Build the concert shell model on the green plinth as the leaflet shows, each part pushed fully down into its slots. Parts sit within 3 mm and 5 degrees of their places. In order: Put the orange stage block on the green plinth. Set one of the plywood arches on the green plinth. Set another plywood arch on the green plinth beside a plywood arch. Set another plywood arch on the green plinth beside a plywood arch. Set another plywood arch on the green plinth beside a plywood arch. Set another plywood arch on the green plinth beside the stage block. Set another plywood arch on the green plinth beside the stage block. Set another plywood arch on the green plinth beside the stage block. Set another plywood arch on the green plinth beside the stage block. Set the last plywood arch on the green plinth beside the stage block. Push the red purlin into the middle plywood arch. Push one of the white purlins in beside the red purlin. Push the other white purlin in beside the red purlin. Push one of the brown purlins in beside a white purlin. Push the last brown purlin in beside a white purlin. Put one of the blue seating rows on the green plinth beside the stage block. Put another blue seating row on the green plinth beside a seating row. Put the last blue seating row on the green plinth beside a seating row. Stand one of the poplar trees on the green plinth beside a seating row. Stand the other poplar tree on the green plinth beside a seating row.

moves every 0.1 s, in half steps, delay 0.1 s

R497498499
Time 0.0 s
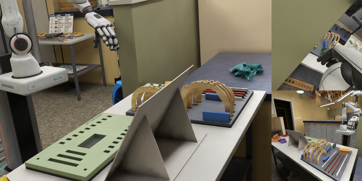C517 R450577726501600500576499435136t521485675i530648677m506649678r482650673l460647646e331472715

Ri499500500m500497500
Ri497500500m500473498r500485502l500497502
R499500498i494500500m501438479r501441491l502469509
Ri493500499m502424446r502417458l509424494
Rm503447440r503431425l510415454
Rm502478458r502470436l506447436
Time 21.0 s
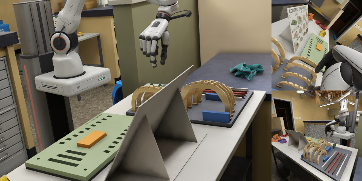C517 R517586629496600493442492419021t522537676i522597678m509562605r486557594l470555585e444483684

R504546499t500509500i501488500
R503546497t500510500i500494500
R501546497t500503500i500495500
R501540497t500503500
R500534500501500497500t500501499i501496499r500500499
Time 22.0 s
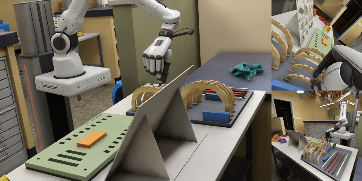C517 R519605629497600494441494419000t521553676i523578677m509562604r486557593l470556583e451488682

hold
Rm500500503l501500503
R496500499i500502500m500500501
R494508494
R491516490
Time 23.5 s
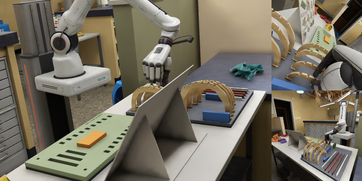C517 R518613627497600494441494419000t521551677i523582678m509562606r486558594l470556585e454490680

Rt500506500i500496500
hold
Rt500506500i500495500
Rt500502499i500498499
Rt501508497i502492497m500500498r500500498l500500498
Rt502515494i503485494m500499495r500500496l500500496
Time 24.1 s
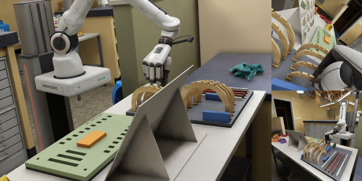C517 R518613627497600494441494419000t521555677i523579678m509562605r486558594l470556585e454490680

Rt502519493i503482493r500500496l501500496
Rm500500495r500500496l501501496
Rm500500495r500500496l501501496
Rt502517494r500500496
R498492501m500500496r500501496l500501497
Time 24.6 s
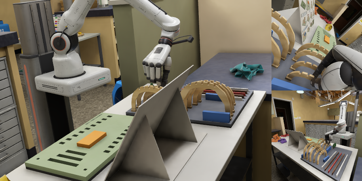C517 R518613627497600494441494419000t521557676i523578678m509562597r486557587l470557578e454490680

R498480501501500497500m500500496r499501496l500501497
R497460499
R495440497502498499500m500500496r499501496l500501497
R491422492504498499500
R483410485504500501500m500501497r500502498l500501498
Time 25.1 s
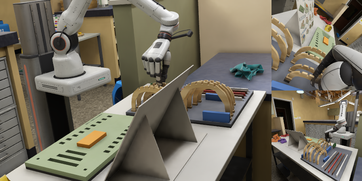C517 R518603627498600496442495419000t521557676i523578678m509562592r486558581l469558574e447486681

R473404475504502501500
R461412464504502501500m500502498r500502499
R450426453504500501500
R438440442504500501500
R430456436504500501500
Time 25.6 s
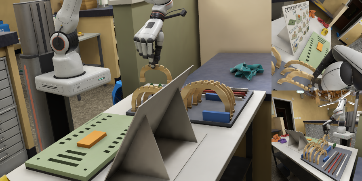C517 R508580617499600500442499419000t521557676i523578678m509565589r486561580l469559572e432478681

R427472433505500503500
R423486428505500503500
R423498428504502501500
R425514429
R429532434503500501500
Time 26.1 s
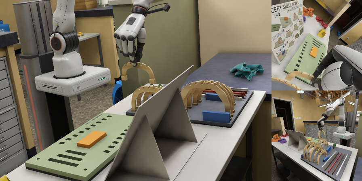C517 R487575599498600506442504419000t521557676i523578678m509565589r486561580l469559572e422476678

R438552444503500501500
R449572451503502501500
R462586466
R477592480500500500500
R487580492500500500500
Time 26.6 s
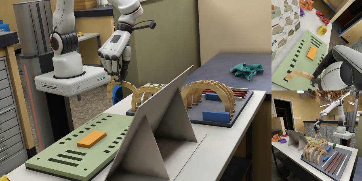C517 R474594586498599510441507419000t521557676i523578678m509565589r486561580l469559572e425478670

R492560496500500500500
R497534499500500500500
hold
hold
hold
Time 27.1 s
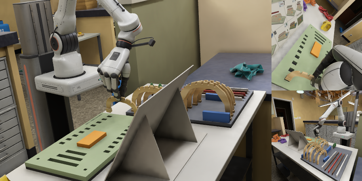C517 R473605585497599512441508419000t521557676i523578678m509565589r486561580l469559572e428480667

hold
R499502503498500501500
R498506507496498501500
R499506509496496501500
R497504505
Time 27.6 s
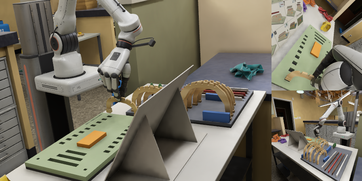C517 R473606585497599510442506419000t521557676i523578678m509565589r486561580l469559572e428480667

R498504501498500501500
R498504501
R498504501
R499502496499502498500
R499500496499504498500
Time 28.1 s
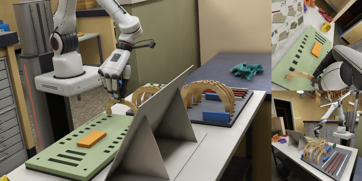C517 R472607585496600508442505418000t521557676i523578678m509565589r486561580l469559572e429480667

R496502501499504496500
R493506504496502495500
R492506507496500493500
R492504507496498493500
R492502502496496495500
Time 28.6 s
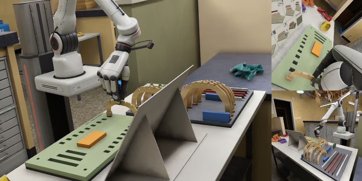C517 R472609586501600506441506419000t521557676i523578678m509565589r486561580l469559572e427479668

R493500498499496498500
R497500503496496501500
R500502508490500503500
R504504511489502504500
R504506511491500505500
